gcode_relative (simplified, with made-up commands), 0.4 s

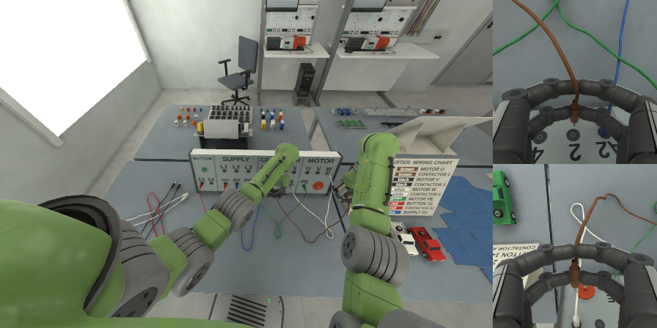R 508 -286 1064, -17 -5 -98, -22 97 -1, 0, tips 18 -6 128, 18 6 130, -18 11 131, -18 -11 131. L 527 -10 941, -20 5 -98, -19 98 9, 0, tips 19 9 129, 18 -2 130, -18 -10 133, -18 11 133. Base. Head 14 50. Camera 110 18 1656, 62 16 -77, 25 -97 0

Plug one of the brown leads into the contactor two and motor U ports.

T1 G91 G1 X23.6 Y58.8 Z-4.5 A-0.2 B2.1 C0.0 S0.0
T2 G91 G1 X-0.4 Y1.2 Z-0.2
